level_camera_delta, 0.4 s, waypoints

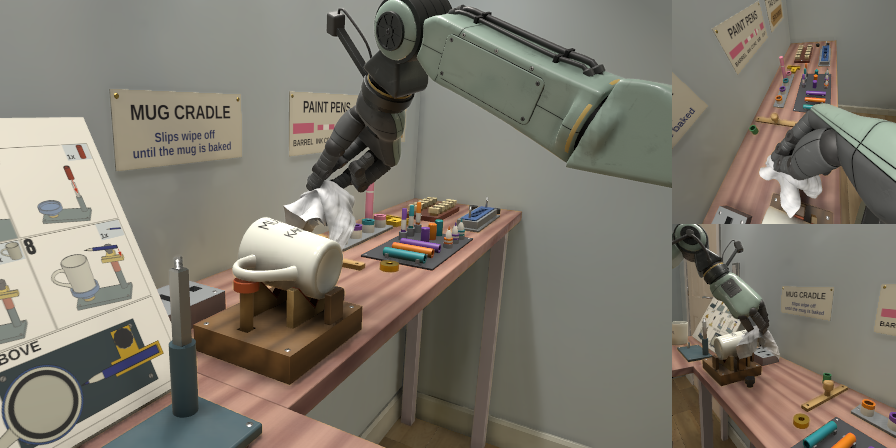R -20 112 731, -66 74 11, 48 31 82, 0, tips 20 49 149, 31 58 150, 9 63 152, -14 52 67. Base. Camera 299, 1 23 97, 100 -3 0

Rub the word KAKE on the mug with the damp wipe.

R502509473486500508501t501511497i498495498m499491496r500499500 B500500500
